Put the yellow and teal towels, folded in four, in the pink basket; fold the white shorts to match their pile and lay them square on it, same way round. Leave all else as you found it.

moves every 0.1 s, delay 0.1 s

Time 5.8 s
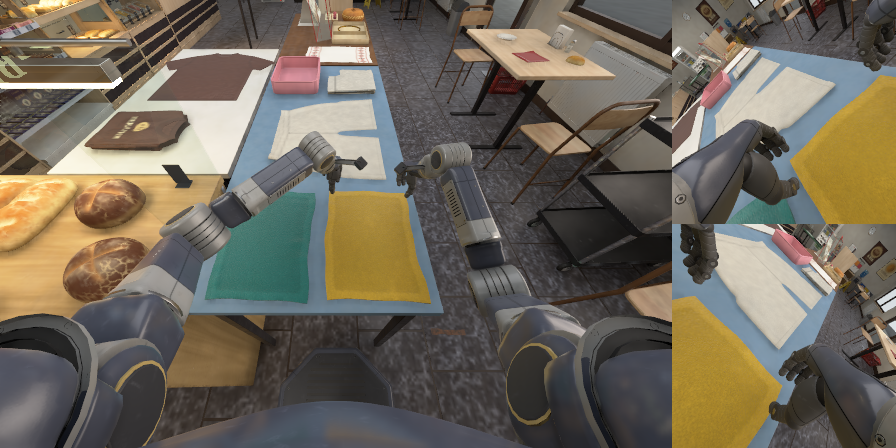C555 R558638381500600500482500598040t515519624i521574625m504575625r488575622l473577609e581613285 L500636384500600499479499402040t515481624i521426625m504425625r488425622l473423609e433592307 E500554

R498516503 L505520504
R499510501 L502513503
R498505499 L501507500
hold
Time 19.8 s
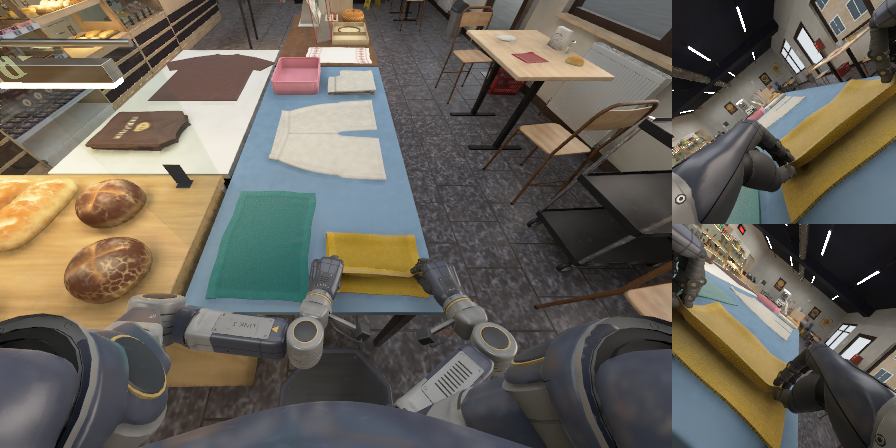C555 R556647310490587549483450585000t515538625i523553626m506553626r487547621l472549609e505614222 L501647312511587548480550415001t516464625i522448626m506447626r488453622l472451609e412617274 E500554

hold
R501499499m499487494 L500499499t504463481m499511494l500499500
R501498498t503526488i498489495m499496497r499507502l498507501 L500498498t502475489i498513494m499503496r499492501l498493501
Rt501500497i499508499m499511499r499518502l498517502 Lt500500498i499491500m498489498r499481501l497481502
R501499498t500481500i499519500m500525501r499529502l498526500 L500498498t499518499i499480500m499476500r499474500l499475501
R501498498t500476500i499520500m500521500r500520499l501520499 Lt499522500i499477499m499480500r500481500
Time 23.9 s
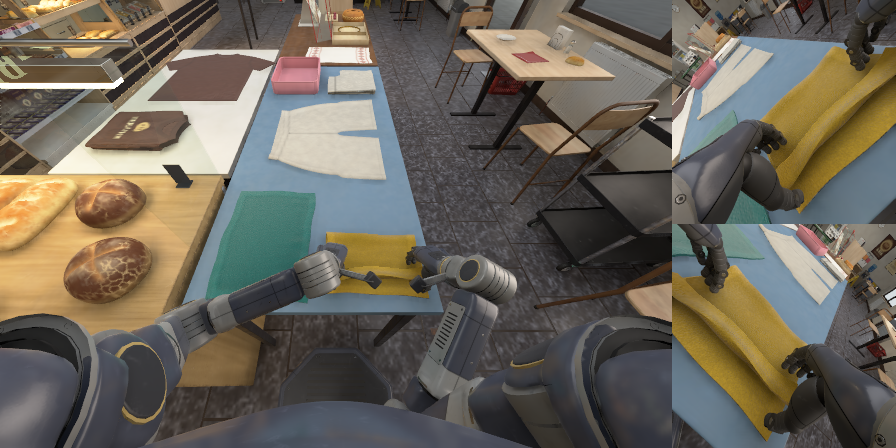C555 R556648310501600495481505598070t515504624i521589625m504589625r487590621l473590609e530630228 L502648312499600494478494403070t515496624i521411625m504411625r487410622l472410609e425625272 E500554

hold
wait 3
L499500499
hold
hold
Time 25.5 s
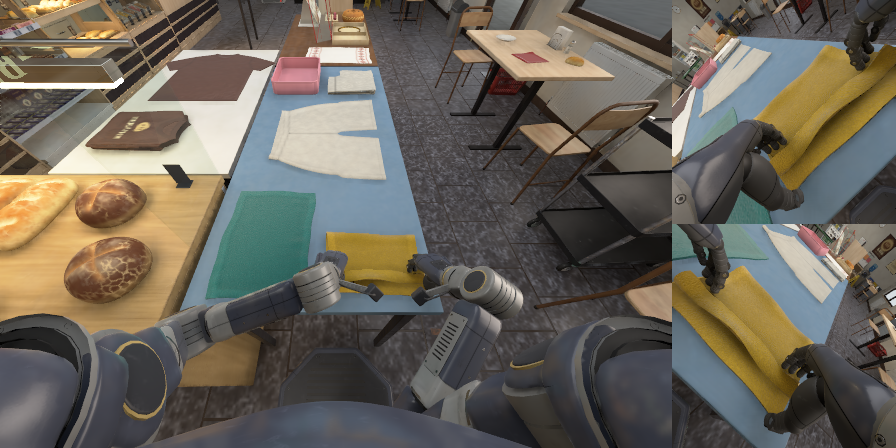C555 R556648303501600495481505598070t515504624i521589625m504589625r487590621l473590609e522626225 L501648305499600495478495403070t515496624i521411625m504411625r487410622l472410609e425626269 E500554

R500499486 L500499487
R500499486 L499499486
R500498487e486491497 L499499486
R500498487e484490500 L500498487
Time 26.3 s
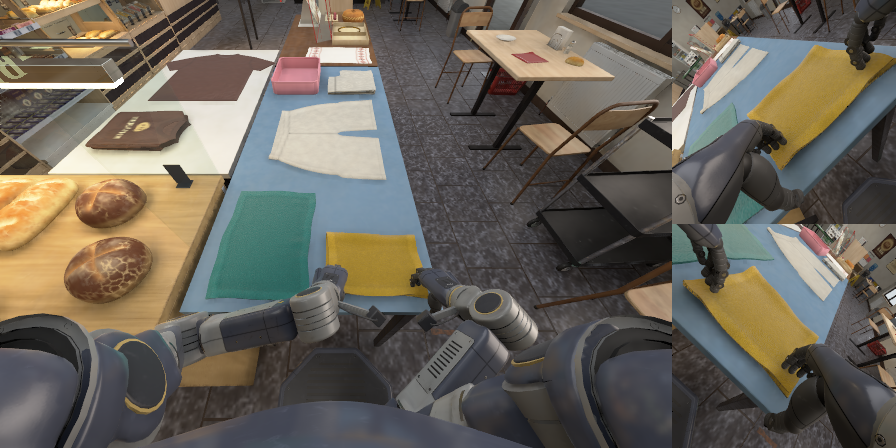C555 R556647292501600495481505598070t515504624i521589625m504589625r487590621l473590609e509617223 L501647295499600495478495403070t515496624i521411625m504411625r487410622l472410609e425627267 E500554

hold
L500499498
hold
hold
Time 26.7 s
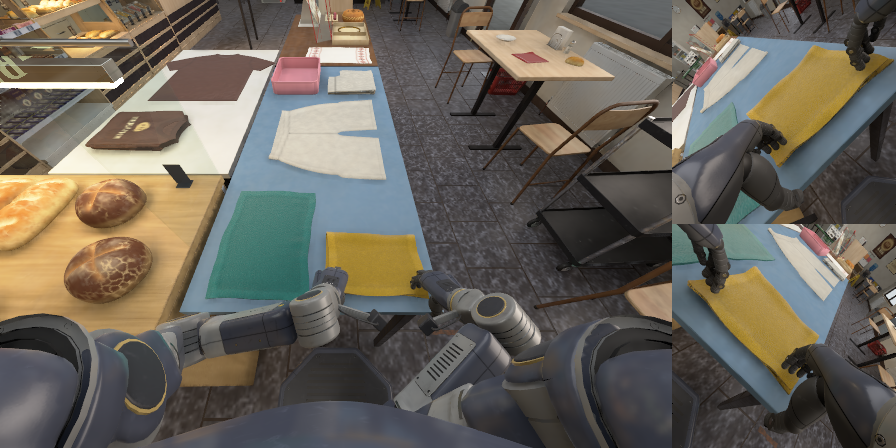C555 R556646291501600494481506598070t515504624i521589625m504589625r487590621l473590609e508617223 L501646293499600495478494403070t515496624i521411625m504411625r487410622l472410609e425627266 E500554

hold
R500495503501497500500t500508500i500491500m500492500r500491500l499493500 L500497500501503500500t500490500i500508500m500509500r500508500l500508500
R500490509502493500500t500512500i500488500m500488500r500487500l499489500 L499493500502506500500t500487500i500512500m500512500r500512500l500511500
R499486516502489501500t500511500i500488500m500488500r500488500 L498490499502508499500t500487500i500511500m500512500r500512500l500511500
R498484520503486501500t500509500i500495500m500495500r500495500l500497500 L498487500502510499500t500497500i500501500m500501500r500506500l500503500
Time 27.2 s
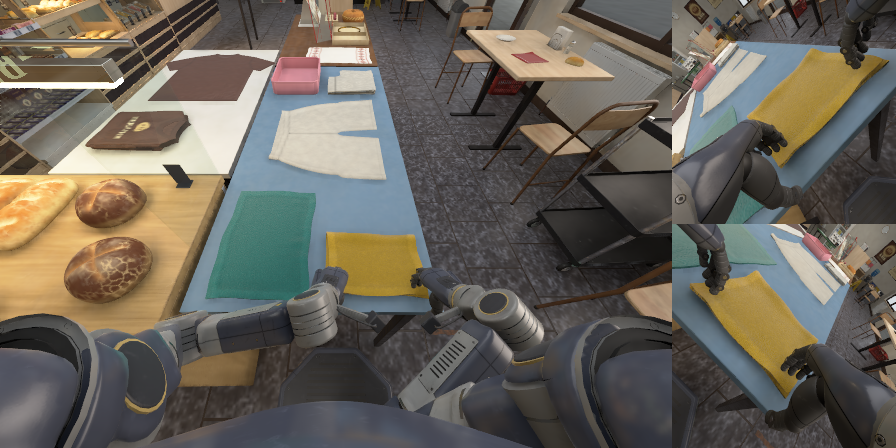C555 R556644293501600496476504597057t515510625i521582625m504583625r487583621l473583610e513620224 L501645294498600496474496404056t515489624i521418626m504418625r487417622l473417609e424626268 E500554

R496484521503485501500t500503500i500496500m500496500r500496500l500497500 L499487501502511499500t501486498i500507499m500503499r500504500l500503500
R495486522502485501500t500503500m500497500 L499489501502512499500t500498500i500504500m500503500
R494489522501485501500i500497500m500499500r500498500l500498500 L499492501502512499500t500493499i500506499m500503500
R493492522501485501500t501510498i500494499m500497499 L499494502501513500500t501483496i499511498m500507499
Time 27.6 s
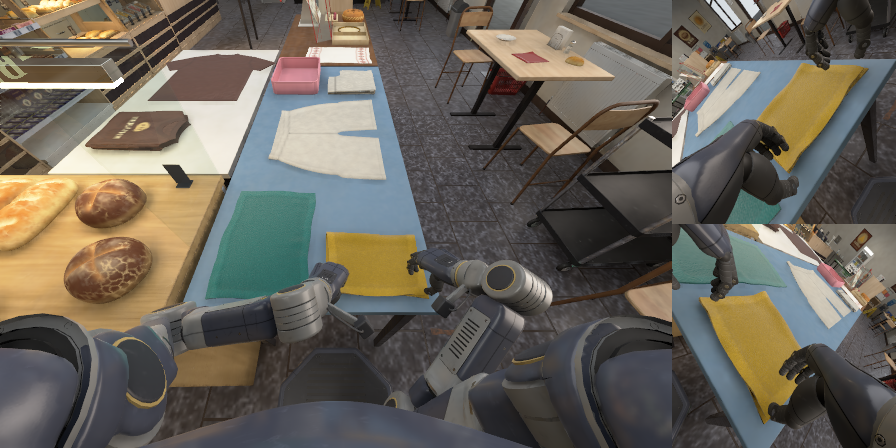C555 R554637305500600499452501588042t515518625i521575625m504575625r487575621l472577609e541633234 L500639295500600500456500410037t515478624i521426625m504424625r487424622l473423609e416621272 E500554

R490495523501486500500t500501500i501500500m500499500 L499495503500513500500t500503500i500499500m500501500
R487497526501486500500i500501500 L500497504500514499500t500507502m500500501
R483498529501486501500m500501501 L500498505500514499500
R480498530501486501500 L500498506500515500500
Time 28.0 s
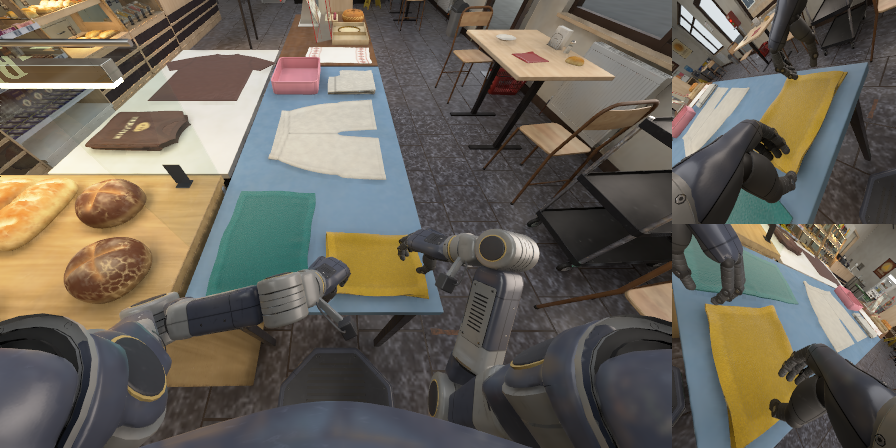C555 R550635314501600500436501576037t515521624i521573625m504574625r487575621l472577609e559634240 L500638296500600500440500420033t515476623i521428625m504427625r487425622l473423609e411617273 E500554

R476498530501486501500 L500499507500515500500t500501500e485483510
R474498529501486501500 L500499507500515500500e485482510
R472498525501486500500 L499499506500516500500
R471498521501486500500e516485534 L500499506500516500500
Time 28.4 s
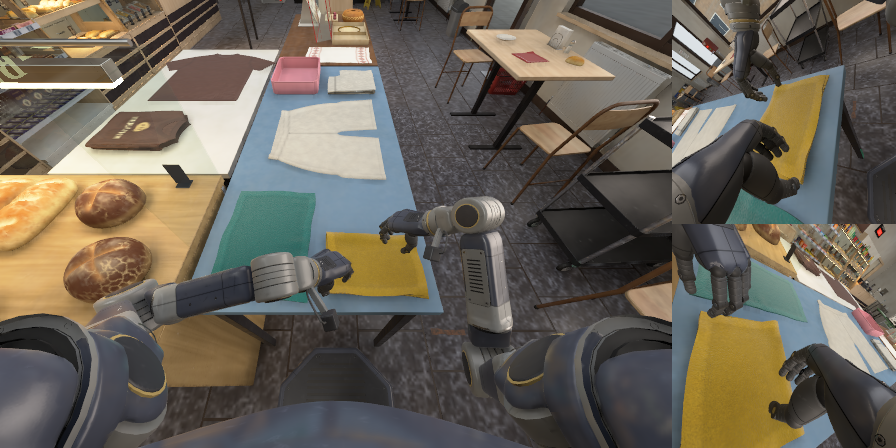C555 R540635328500600499420500560039t515520625i521574625m504575625r487575621l472577609e577629255 L500637299500600500423500436040t515481625i521426625m504426626r487425622l473423609e405610277 E500554

R470499515501486501500e510487529 L500499506500515500500
R471500509501486501500 L500499505500515500500
R470503505501487501500 L501502504500515500500
R469505503501487501500 L503505503500515500500
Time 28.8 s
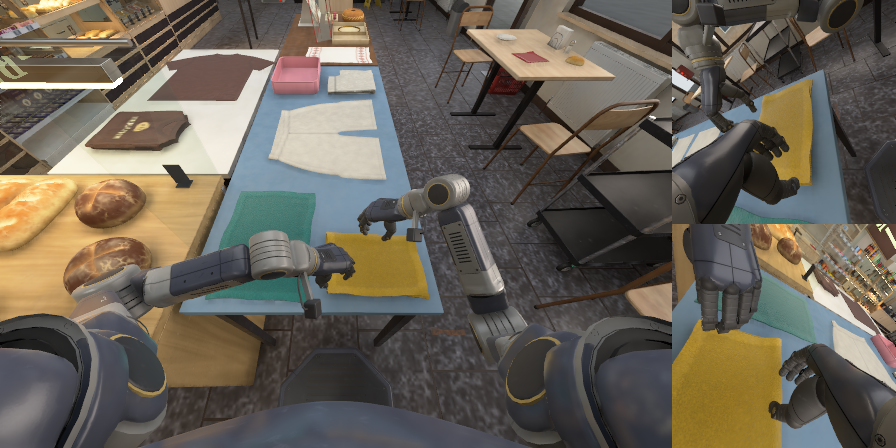C555 R527635335500600500409500542039t515520625i521574625m504575625r487575621l472577609e581623269 L500637302500600500410500456040t515481625i521426625m504426626r487425622l473423609e401603281 E500554

R468509502501487500500 L504507503500515499500
R467511502501487500500 L505508503500515499500
R469512501500488500500 L505509503500513500500
R473511500500490500500 L505509502500511500500
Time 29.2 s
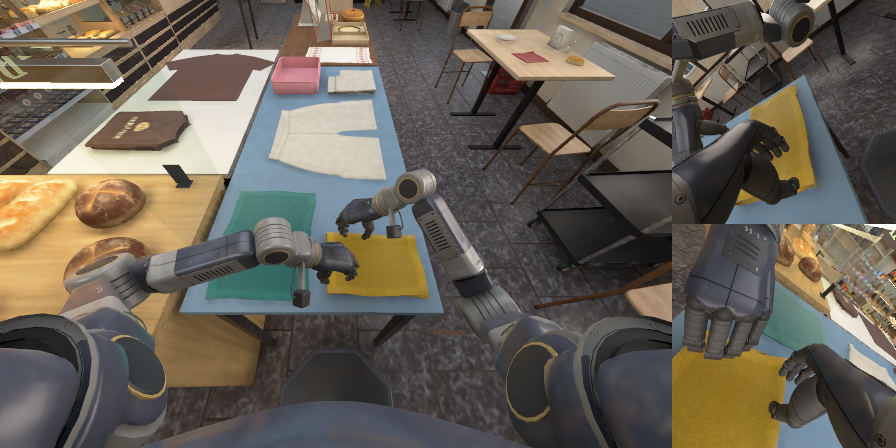C555 R512639337500600500402500522039t515520625i521574625m504575625r487575621l472577609e578620277 L502640304500600500402500478040t515481625i521426625m504426626r487425622l473423609e400599285 E500554

R479508500501493501500 L504507501500509500500
R485506499500496501500 L503504500500506500500
R493503499500498500500 L501502499501503500500
hold
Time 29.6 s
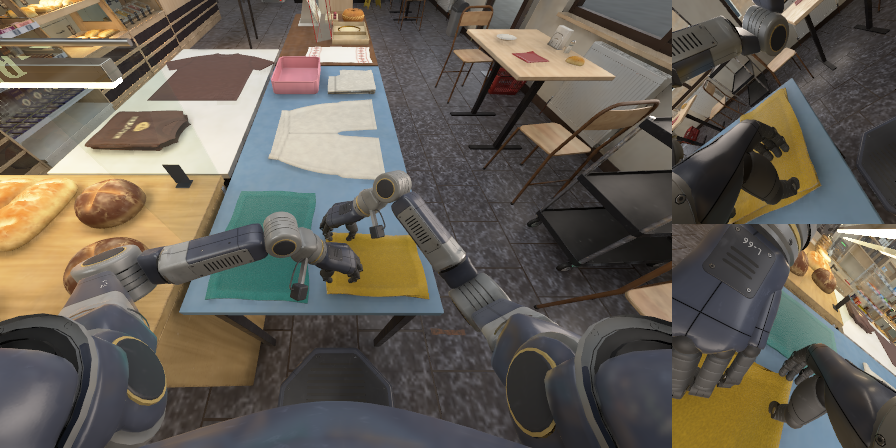C555 R502643337500600500401500510039t515520625i521574625m504575625r487575621l472577609e574618282 L504644305500600500400500493040t515481625i521426625m504426626r487425622l473423609e402598288 E500554

L500500499500500500500
hold
hold
R500503499 L501503499
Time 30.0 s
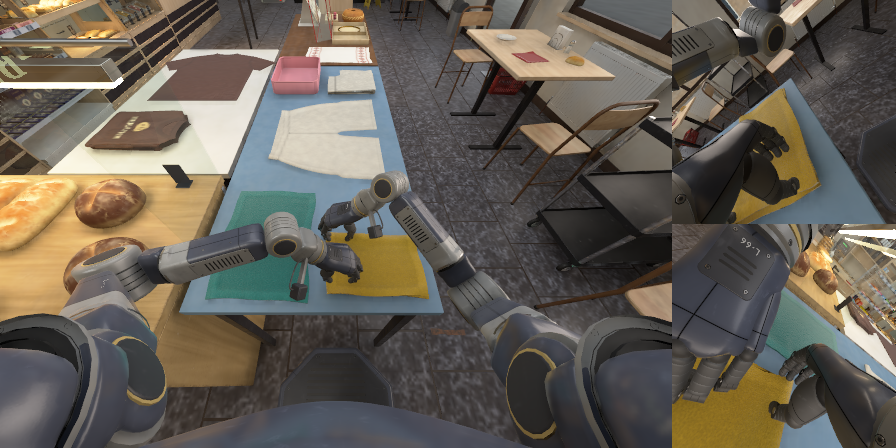C555 R502643337500600500401500510039t515520625i521574625m504575625r487575621l472577609e574618282 L503644305500600500400500493040t515481625i521426625m504426626r487425622l473423609e402598288 E500554

R501507498 L501506499
R502509498 L502508498
R501509499 L502508498
R501509499500500501500 L502508499e501500501
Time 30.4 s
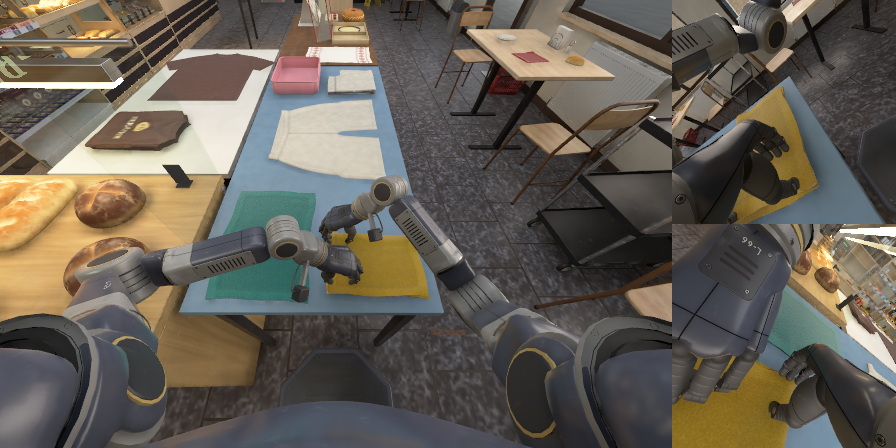C555 R503647337500600500401500510039t515520625i521574625m504575625r487575621l472577609e574620280 L504647305500600500400500493040t515481625i521426625m504426626r487425622l473423609e403599287 E500554

R501508499 L501507499
R501505499 L501504499
hold
hold
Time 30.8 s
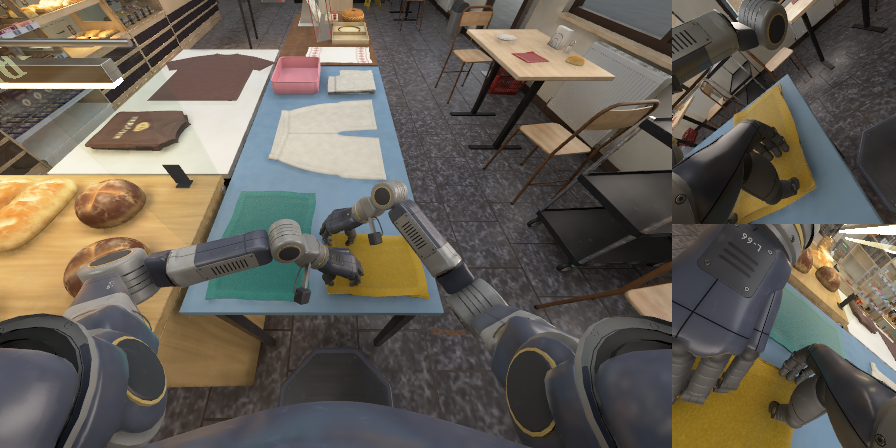C555 R503649337499600500401499510039t515520625i521574625m504575625r487575621l472577609e574621279 L504649305500600500400500493040t515481625i521426625m504426626r487425622l473423609e403599287 E500554

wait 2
L500500499
R500501499 L500501499
R500502499 L500502499
hold
R501501499 L500501499
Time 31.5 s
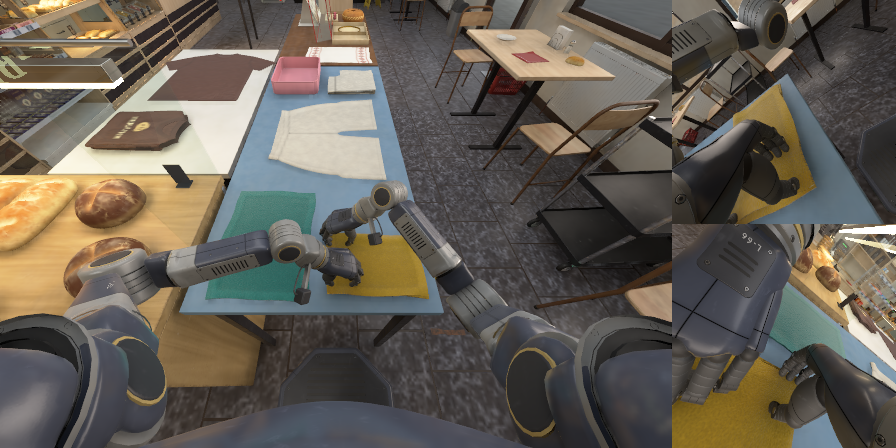C555 R503650337499600500401499510039t515520625i521574625m504575625r487575621l472577609e574621279 L504650305500600500400500493040t515481625i521426625m504426626r487425622l473423609e403600287 E500554

R501502499t500499500 L500502499
hold
R500502499m500499500
Ri501501501 L500502499
Lm501499500
Rt500499500i501501500
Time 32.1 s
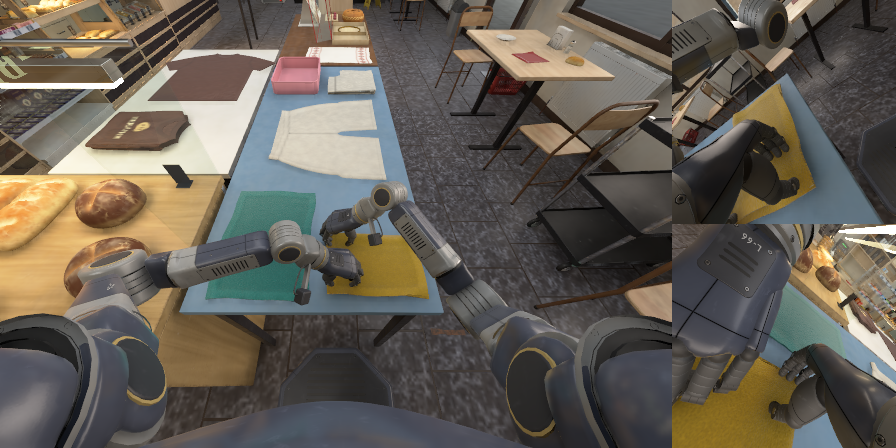C555 R503650337499600500401499510039t515520624i521574626m504574625r487575621l472577609e574621279 L504650305500600500400500493040t515481624i521426625m504426625r487425622l473423609e403600287 E500554

Li500500501
Ri500502500 L500502499
Lt499500500
R501502499t500499500
hold
Rm499500500 Li499499500
Rt500504500i500495500m500495500r500495500l500495500 Lt500495500i500507500m500505500r500505500l500505500
hold
Ri500494500m500495500r500495500 Lt500495500i500507499r500505500l500505500
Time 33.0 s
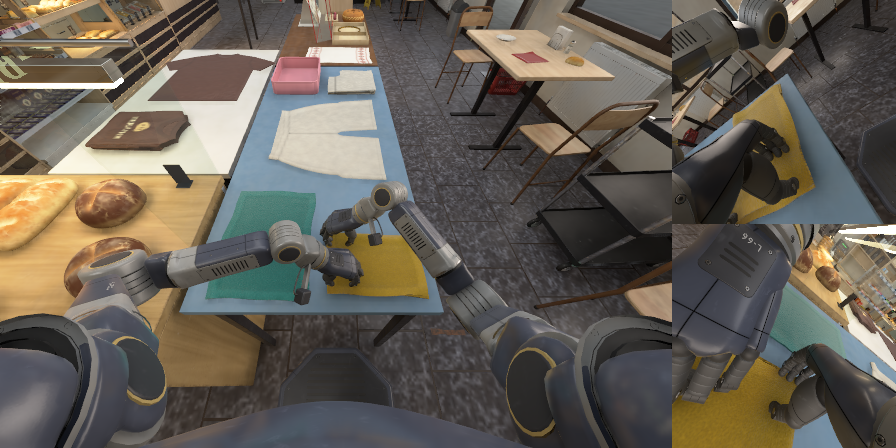C555 R503650337499600500401499510037t515520624i521572626m504572625r487573621l472575609e574621279 L505650305501600500400501493036t515479625i521428626m504427625r487427622l472426609e403600287 E500554

Rt500504500i500494500m500495500r500495500l500495500 L500502499499500501500t500495500i500508499m500505500r500505500l500505500
Rt500504500i500494500m500495500r500495500l500495500 Lt500495500i500507499m500505500r500505500l500505500
R500502500t500504500i500494500m500495500r500495500l500495500 Lt500495500m500505500r500505500l500505500
Rt500505500i500494500m500495500r500495500l500494500 Lt501494500i500506500m500505500r500505500l500505500
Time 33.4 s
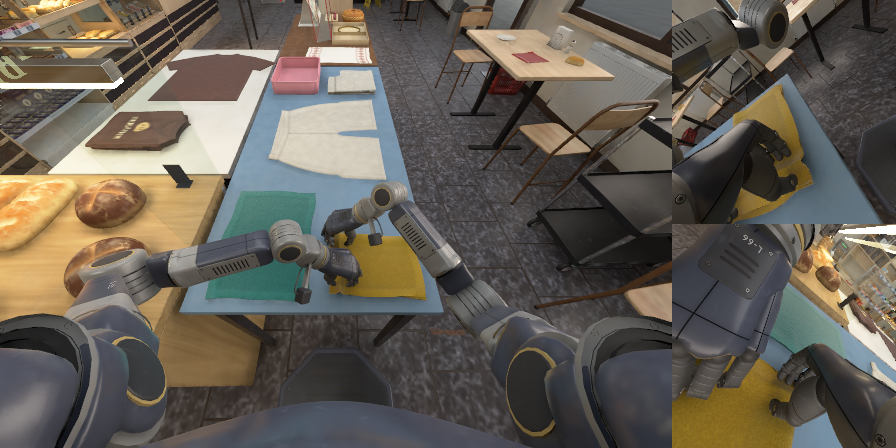C555 R503650337499600500401499510028t515523625i521566626m504567625r487566621l472569609e574621279 L505650305500600500400500493025t514475625i521436625m504433625r487433622l472432609e403600287 E500554

Rt500506500i500493500m500495500r500495500l501494500 Lt501494500m500505500r500505500l500505500
Ri500493499m500495500r500495500l501494500 L499503499t501494500i500505500m500505500r500505500l500505500
Rt499507500i500492499m500495500r500495500l500494500 Lt501493500i500507500m500505500r500505500l500505500
Rt499507499i500492499m500495500r500495500l500495500 L499502499t501492500m500505500r500505500l500505500
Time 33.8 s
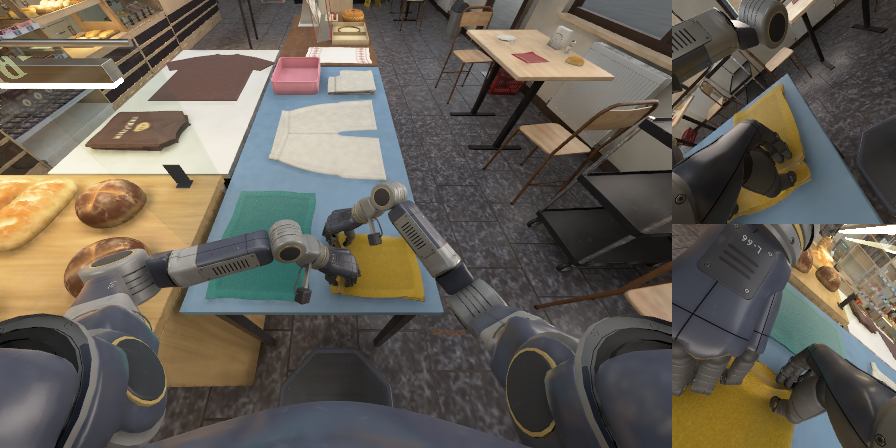C555 R503650337499600500401499510019t516527625i521560626m504561625r487560621l473562609e574621279 L505650305500600500400500493017t514471625i521440626m504438626r487439622l472438609e403600287 E500554

Rt499507500m500495500r500495500l500494500 Lt501492499i500508499m500506499r500505500l500505500
Rt499508499i500494500m500495500r500495500l500494500 Lt501490499i500509499m500506500r500505500l500505500
Ri500494499m500495500r500495500l500494500 Lt501491499i500509499m500506500r500505500l500505500
Rt498503499i500493499m500495500r500495500l500494500 L500503499t501496499i500508498m500506500r500506500l501505500
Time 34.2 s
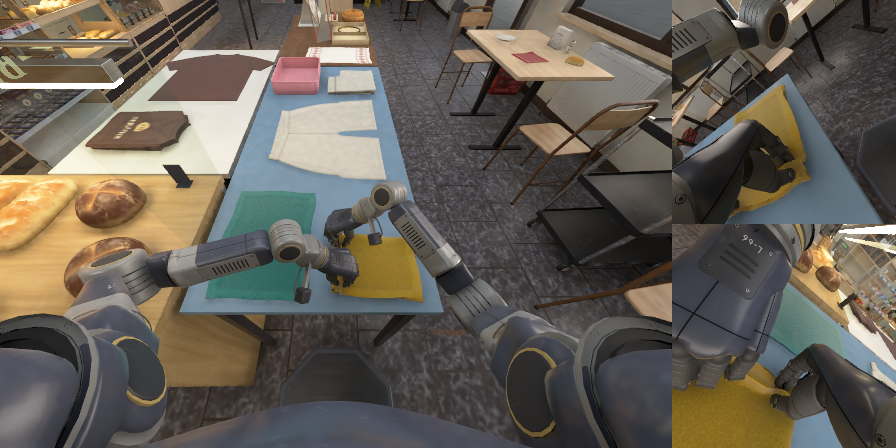C555 R503650337499600500401499510010t517531625i521554626m504556626r487554622l472554610e574621279 L504650305500600500400500493007t514466626i522445627m504442626r487445622l472444609e403600287 E500554

Ri500493498m500494500r500495500 Li499505499m500507499r500506500l501505500
R501502499m500494499r500495500 Lt501487496i499506498m500504498r500506499l501505500
Rm500494499 Lt503472490i498513495m500506496l500503500
R501502500t499513497i499495498m500498498 Lt505460482i498518491m501509494
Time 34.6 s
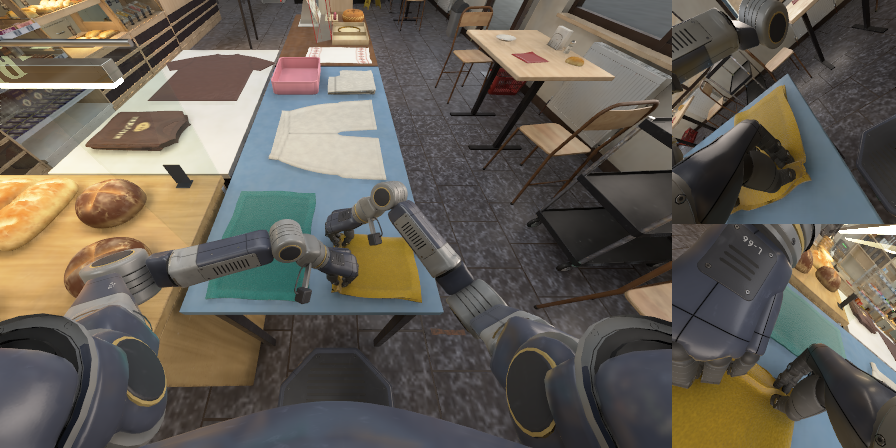C555 R503650337499600500401499510006t516529625i522550626m504551626r487548622l472549610e574621279 L505650305500600500400500493004t514467626i521450626m504446626r487451622l473450609e403600288 E500554

Rt501527491i498488495m500495497 L499502499t506457479i497520490m501510495
Rt503539483i497481491m501492495 L500502499500500500500
Rt504539481i497479490m501490495 L500503498
hold
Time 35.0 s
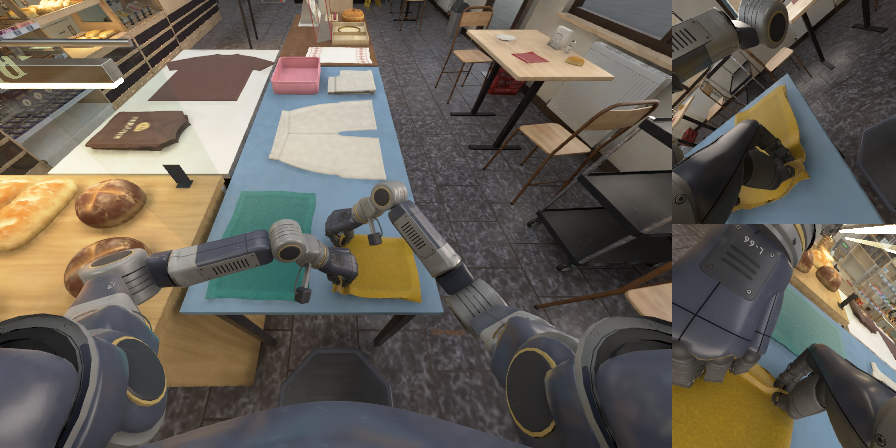C555 R503650337499600500401499510002t516534625i522550625m504551625r487547622l472549610e574621279 L504650305500600500400500493001t515463625i522449626m504446625r487452622l472451609e403600287 E500554

Rt504538481i497479489 Lm501511495
Ri497478489m501489494
Rt504539481 Lt505459479
hold
hold
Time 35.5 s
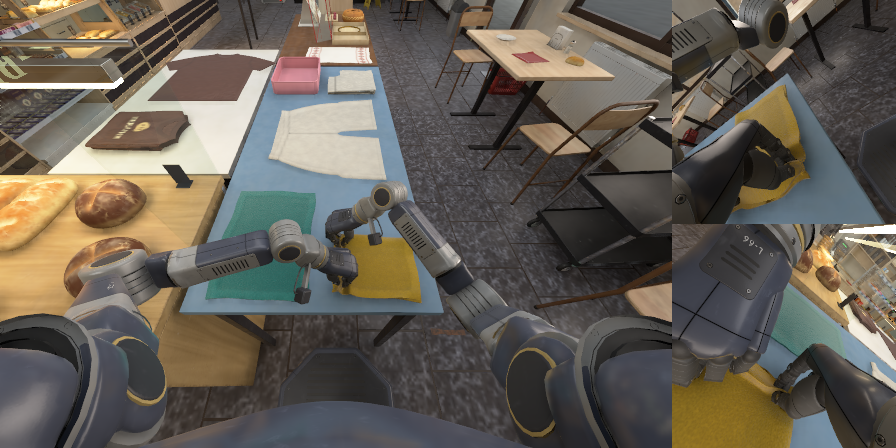C555 R503650337499600500401499510001t517534625i521550626m508551625r487547622l472549610e574621279 L504650305500600500400500493000t515463625i523449626m505446626r487452622l472451609e403600287 E500554

Rm497489495 Li496522489
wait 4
R501503500
hold
R501502500
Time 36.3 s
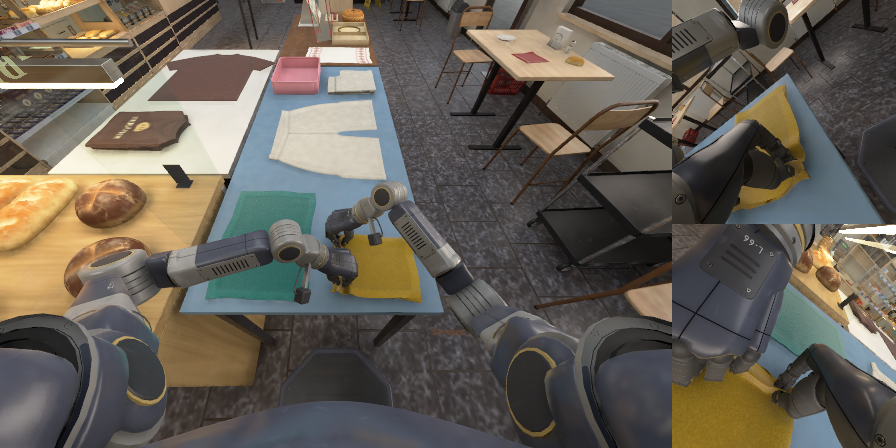C555 R503650337499600500401499510001t516534625i521550626m507551626r487547622l472549610e574621279 L504650305500600500400500493000t515463625i522448626m505446626r487452622l472451609e403600287 E500554

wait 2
R502498500 L502498498499500502500
R504493500501500501500 L503493498499500503500
R508487500501500503500 L506487498500500503500
R511483499500500504500 L509483498500500504500
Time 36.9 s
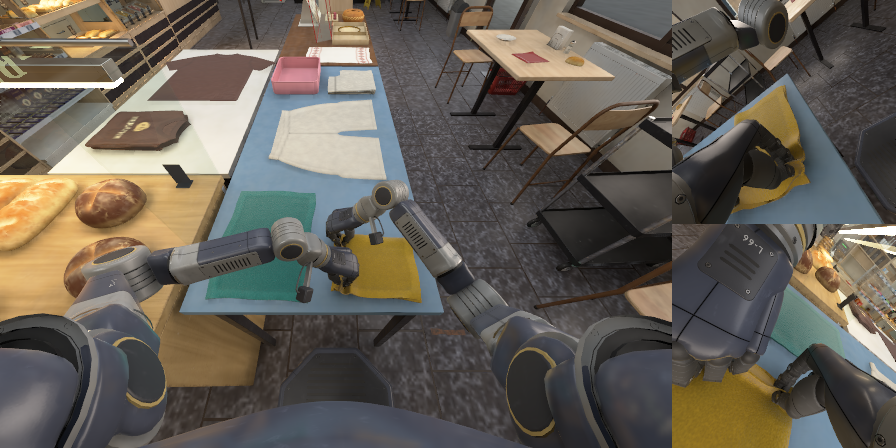C555 R504648337498600500401498510001t516534625i521550626m506551626r487547622l472549610e575621278 L505648305497600499400497493000t515462625i522448626m505446626r487452622l472451609e405598290 E500554

R512482499500500504500 L512482497500500505500
R513483499500500505500 L513483497500500506500
R515485499500500506500m498488494 L514485498500500506500
R517486499500500506500 L516487499500500505500
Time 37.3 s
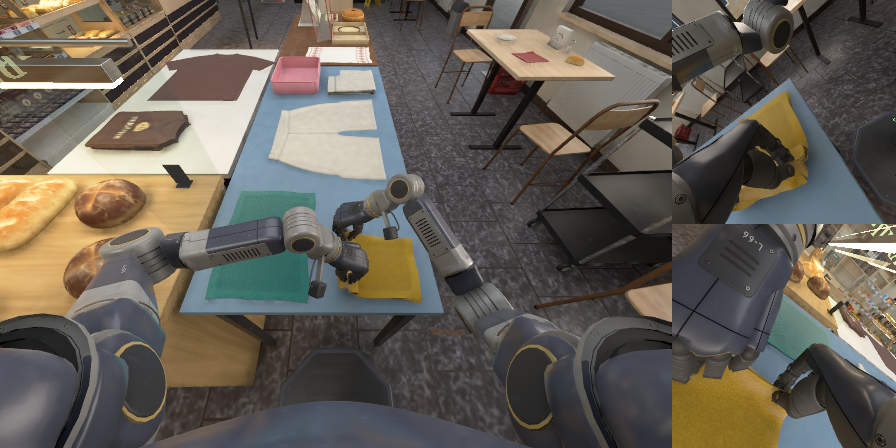C555 R508641337492600500401492510001t516534625i521550626m507551626r487547622l472549610e576621277 L509641305491600500401491493000t515462625i522448626m505446626r487452622l472451609e411595297 E500554

R518488499500500505500 L518488498500500506500
R519490498500500506500t504538481m503489494 L518490498500500506500
R519492499500500506500 L519492498500500506500
R519494499500500506500 L519493498501499506500
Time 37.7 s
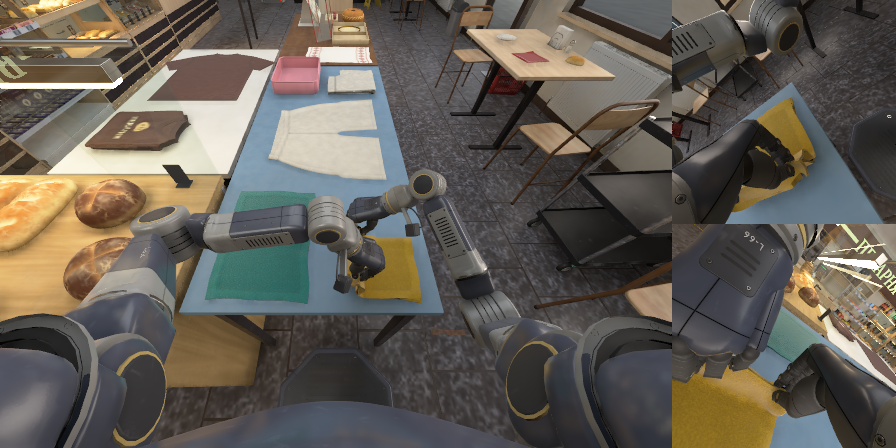C555 R517635336481598501402481510000t516535625i521550626m502549625r487547622l472549610e579622272 L517636304481598499402481493000t515462625i522448626m505446626r487452622l472451609e427589308 E500554

R518495499500500506500 L518495498501499506500e529487513
R517497498500500505500m503489494 L516497498500500505500e526488510
R513498499500500504500 L512498498500500504500
R508499499500500503500 L507498498500500503500
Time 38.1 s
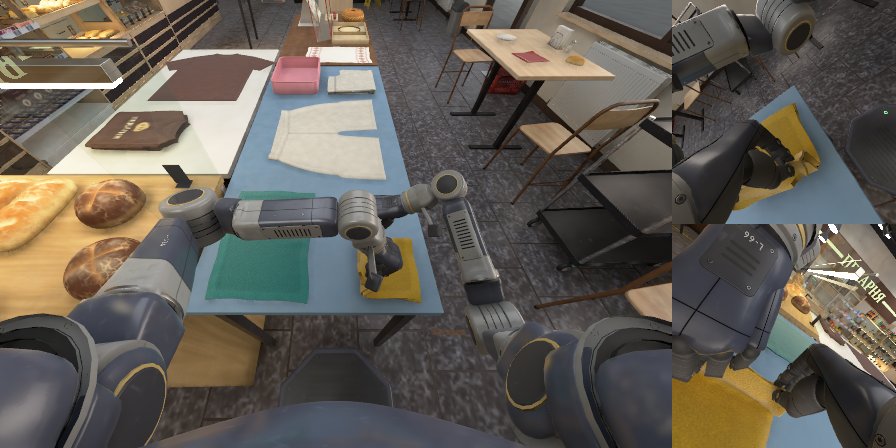C555 R524633336473596501404473510000t517536624i521551626m504550626r487547622l472549610e580623269 L525634304472596500404472493000t515462625i522448626m505446626r487452622l472451609e438584312 E500554

L503499499
hold
hold
hold
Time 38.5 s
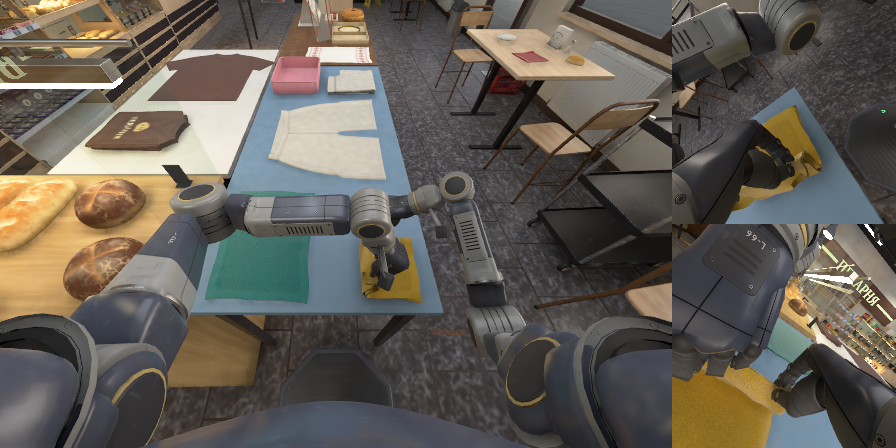C555 R526633336471596501405471510000t518536624i522551626m507550626r487547622l472549610e580624269 L526633304470595499405470493000t515462625i522448626m505446626r487452622l472451609e440583313 E500554

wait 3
L499499498
hold
hold
R504500499500500501500 L503500498500500501500
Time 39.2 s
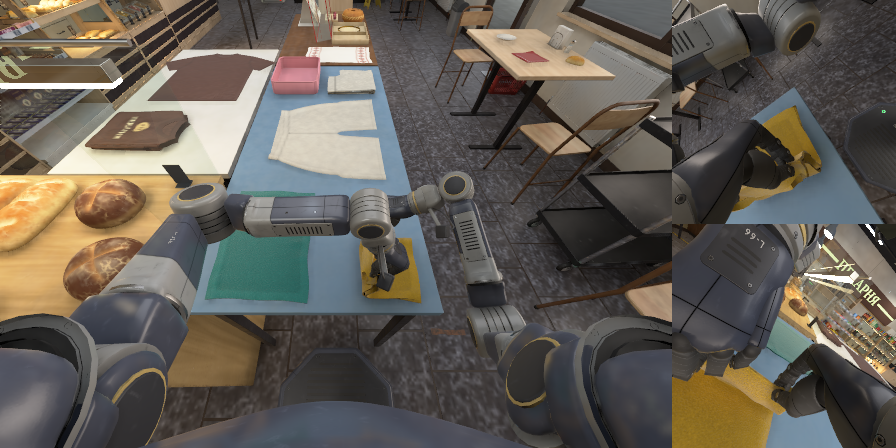C555 R526633336471596501405471510000t518536624i522551626m507550626r487547622l472549610e580623269 L526633304470595499405470493000t515462625i522448626m505446626r487452622l472451609e440583313 E500554

R509501498500499503500 L508501497501500502500
R515502497500499504500 L514503496501500504500
R519504496500500505500 L517504495501500505500
R520505497500500506500 L517505496500500505500
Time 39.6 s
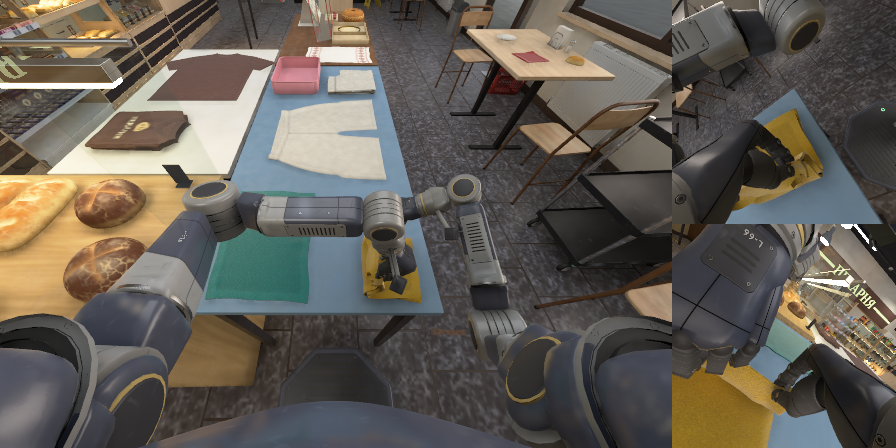C555 R531634335467594500406467510000t518536624i522551626m507550626r487547622l472549610e581624267 L531634303466594500406466493000t515462625i522448626m505446626r487452622l472451609e446582313 E500554

R520506497500500505500 L516507496500500505500
R518508497500500505500e505500494 L515508496501500505500
R517509497500500505500 L515509495501500505500
R516510497500500505500 L514510495500500505500
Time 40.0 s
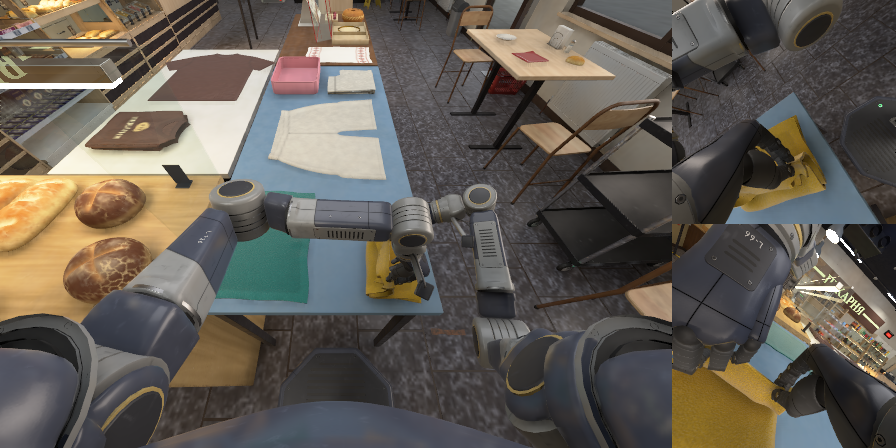C555 R539638334459591500410459510000t518536624i522552626m507550626r487547622l472549610e581625263 L538638302459591501409459493000t515462625i522448626m505446626r487452622l472451609e457581313 E500554

R515512497501500505500 L512512496500500505500
R513512497501499504500 L510513496500500504500
R511512498500500504500 L509512496500500504500e517499495
R507510499500500503500 L506510497500500503500
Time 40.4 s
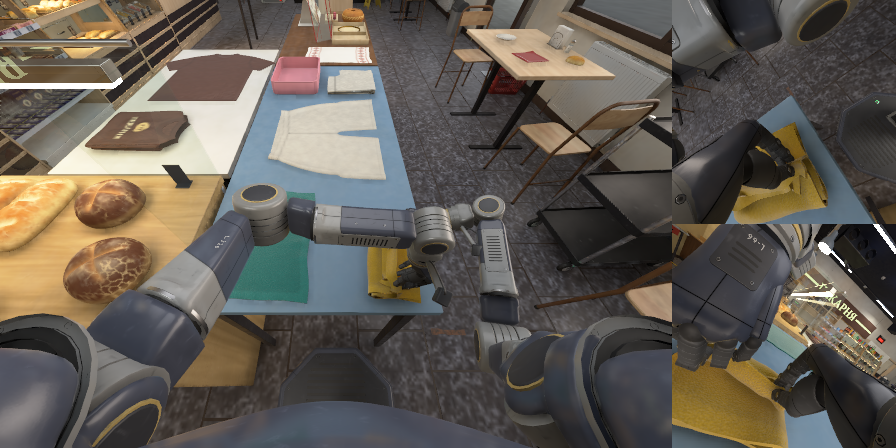C555 R545643333452588501413452509000t518536624i522552626m507550626r487547622l472549610e581626261 L543643301452588501412452493000t515462625i522449626m505446626r487452622l472451609e467582311 E500554

R504507499 L504507497
R502503499 L501503497500500501500
R500500499500500500500 L499501498
hold
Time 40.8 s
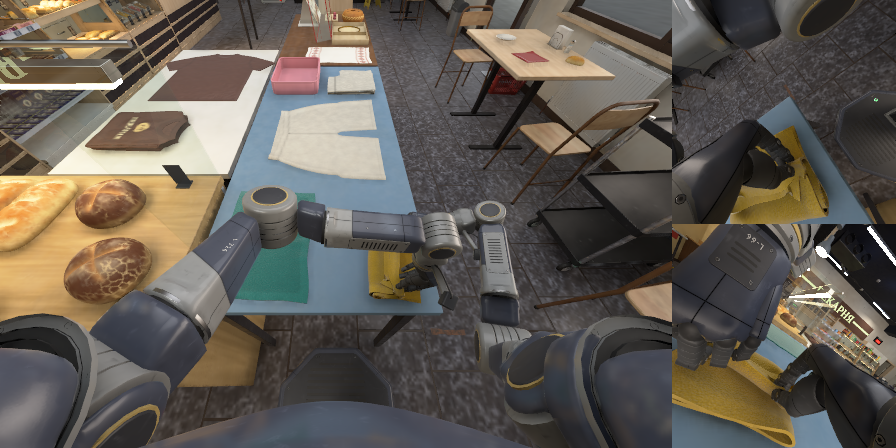C555 R547645333450587501414450510000t518536624i522552626m507551626r487547622l472549610e581626260 L545646300450586501414450493000t515462625i522449626m505446626r487451622l472451609e471582309 E500554

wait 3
R499500500
hold
hold
R499498500500500497500t501533485i497479490m498490494r500503501l499502501 L498498499500499497500t505464482i497519492m500508496r500499500l499498501
R498497500500500495500t498510496i499500499m497507499r499512502l497515503 L497497499500499494500t502488495i499499500m499492500r499484502l496484503
R496497500500500494500t497479501i500525501m498532502r497535502l498533501 L497496499500499494500t500521500i500473501m499478500r498468502l497469502
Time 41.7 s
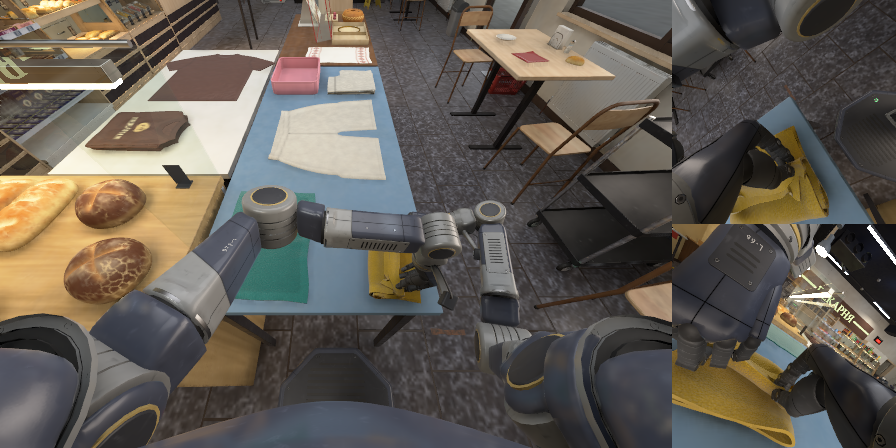C555 R547645333451587500413451510000t518537624i522552626m506551626r487548622l472550610e581626260 L545645300451587501413451493000t515463625i522449626m505446626r487451622l472451610e470582310 E500554

R496497500500500493500t497467500i500537500m499534501r500536500l501535499 L497496499500499494500t500532499i501462500m499467500r499463500l500468500
R497497499500500493500t498464500i499533498m500527499r501525498l502523498 L497497500501500493500t501537499i499465497m500472499r501475498l505480498
R497497499500500494500t499480499m500514497r503509498l502511497 L497498500501500493500t500521499i499482497m500484499r503489497l503486497
R496497499501500494500t500494499i499505498r501506498l502506498 L497498499500500494500t500507499r502496498l502491497
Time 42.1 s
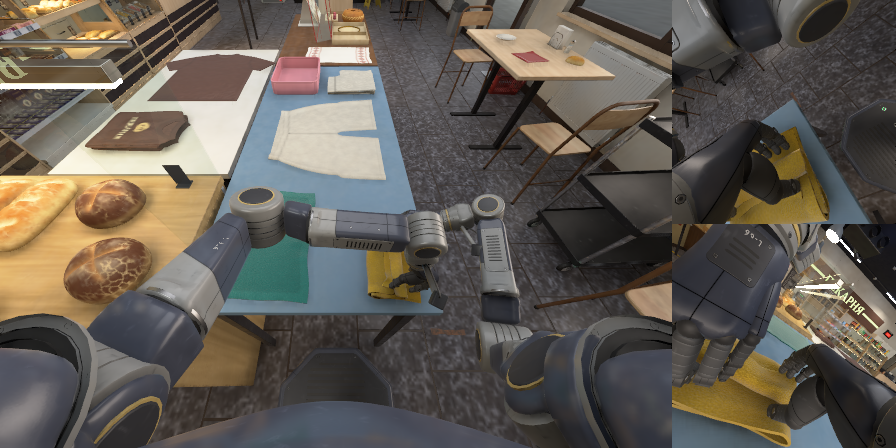C555 R546644333460592500409460510059t515510625i522585627m504583627r486584623l471586610e582625261 L544644300460592501409460492058t515489625i522416627m504416626r485414623l471417611e464584311 E500554

R496498499500500494500 L497498499500500494500
R497499499500500494500 L496498500500500494500t500499500
R497498499500500494500 L497499500500500494500
R496498499500500493500 L497499500500500494500e486503501
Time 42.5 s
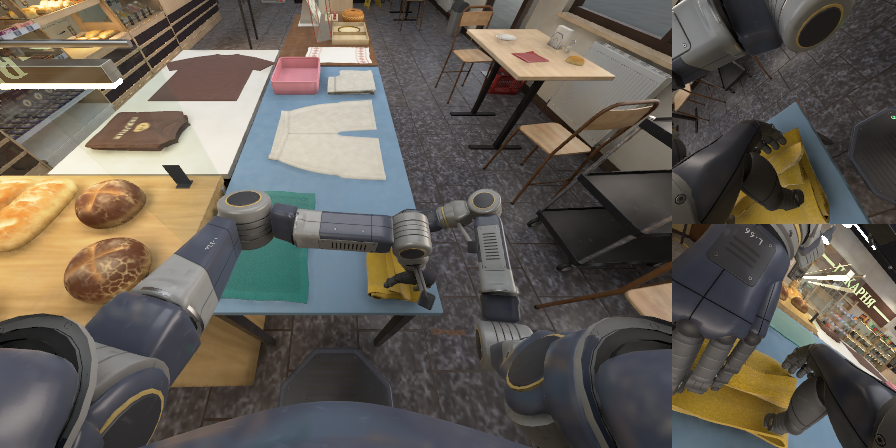C555 R545644333470595500405470510071t515504624i521590625m504590625r487589621l473591608e582625262 L543644301470595501405470492070t515496624i521410625m504411625r487411621l473409608e456587311 E500554

R496499499500500493500 L497499499500500494500
R497498499500500494500 L496499500500500494500l500501500
R497498498500500494500 L496499500500500494500
R496499498500500494500 L497499500500500493500l500499500
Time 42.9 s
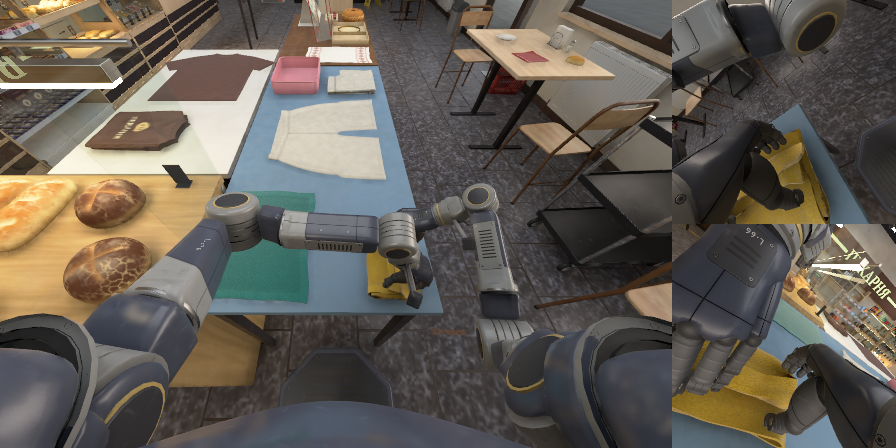C555 R545643333478598500403478510071t515504624i521590625m504590625r487590621l473592608e583625263 L543643301478598501403478492070t515496624i521410625m504411625r487410621l473409608e452588311 E500554

R496500499500500494500 L497500499500500493500l500499500
R497499499500500494500 L496500499500500494500
R497499499500500494500 L497500500500500494500
R497501499500500493500 L497501500500500494500
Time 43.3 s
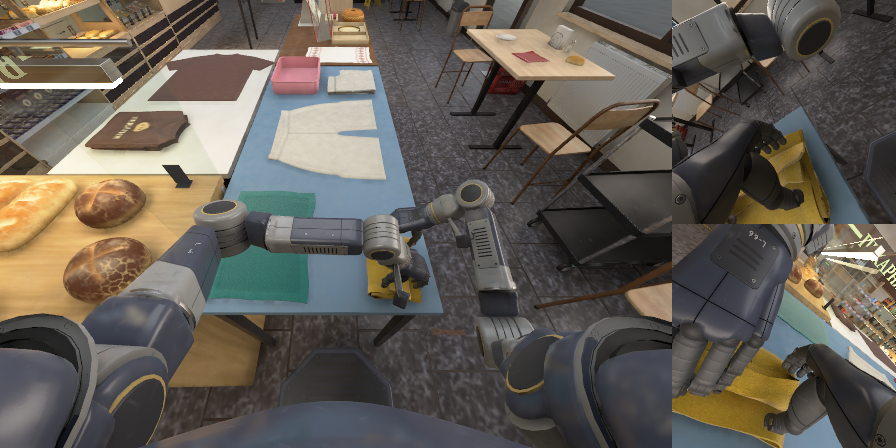C555 R544643333489599500401489510071t515504624i521590625m504590625r487590621l473592608e583624264 L542643301489599500401489492070t515496624i521410625m504411625r487410621l473409608e444593309 E500554

R497501498501500493500 L496501500500500494500
R497501498500500494500 L497502499500500494500
R496502499500500494500 L497502499500500494500
R497503499500500494500 L497503499500500494500
